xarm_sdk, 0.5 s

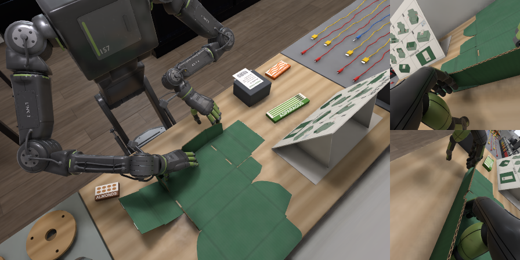R 412 -44 15, 0 2 -100, -6 100 2, 96, tips 15 -10 124, 21 104 125, 4 104 124, -12 105 122, -28 103 103. L 332 151 41, 17 6 -98, -90 -40 -18, 54, tips 15 -12 125, 21 -81 126, 4 -82 125, -12 -82 122, -27 -84 109. Base. Camera 819 -171 807, -52 28 -81, 60 80 -10
right.set_servo_cartesian([411.9, -44.2, 15.2, 178.9, -0.1, -176.7])
right.set_gripper_position(850)
right.move_thumb(14.9, -10.4, 123.6)
right.move_index(21.4, 104.3, 124.7)
right.move_middle(3.5, 103.9, 124.3)
right.move_ring(-12.4, 105.0, 121.7)
right.move_little(-28.2, 103.0, 103.0)
left.set_servo_cartesian([332.4, 151.3, 41.3, -169.6, -0.6, -66.1])
left.set_gripper_position(482)
left.move_thumb(15.1, -12.2, 124.5)
left.move_index(20.8, -81.5, 125.7)
left.move_middle(3.8, -81.8, 125.4)
left.move_ring(-12.4, -82.4, 121.6)
left.move_little(-27.5, -84.1, 109.5)
base.move(0.0, 0.0, 0.0)

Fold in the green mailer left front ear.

right.set_servo_cartesian([410.1, -45.5, 8.4, 179.9, -0.7, -176.6])
right.move_thumb(15.3, -10.2, 123.8)
right.move_index(21.3, 105.2, 124.6)
right.move_middle(4.5, 105.0, 126.3)
right.move_little(-27.8, 103.9, 102.7)
left.set_servo_cartesian([392.9, 129.8, 46.4, -176.7, -0.5, -65.9])
left.set_gripper_position(489)
left.move_thumb(15.2, -12.0, 124.5)
left.move_index(20.8, -82.1, 124.7)
left.move_middle(3.8, -82.3, 125.4)
left.move_ring(-12.4, -82.1, 121.6)
